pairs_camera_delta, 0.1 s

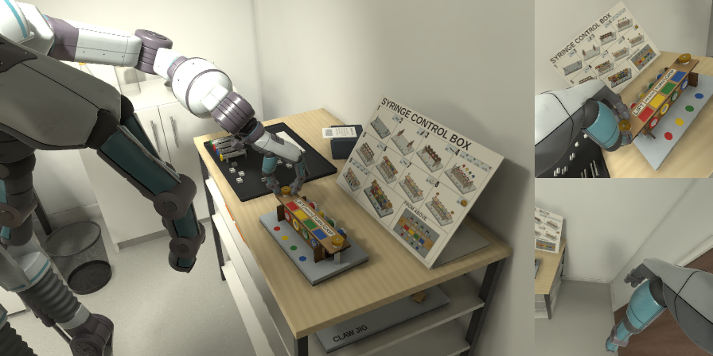R -131 41 313, 7 84 55, 99 2 -16, 119, tips 21 -14 152, 30 130 154, 6 130 155. L 49 26 1108, 7 84 53, -99 12 -5, 24, tips 21 -35 153, 34 -80 154, 8 -79 154. Base. Camera 729, -7 -84 -54

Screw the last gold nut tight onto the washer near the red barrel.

R: position x=+0 y=+0 z=+0 | L: position x=+0 y=+1 z=+1 rotation rx=+0.1 ry=+1.5 rz=+1.0 grip=-4 thumb thumb_x=-1 thumb_y=+1 thumb_z=+0 index index_x=-1 index_y=+4 index_z=+0 middle middle_x=+1 middle_y=+4 middle_z=+0 | base forward=+0 left=+0 turn_left=+0.0
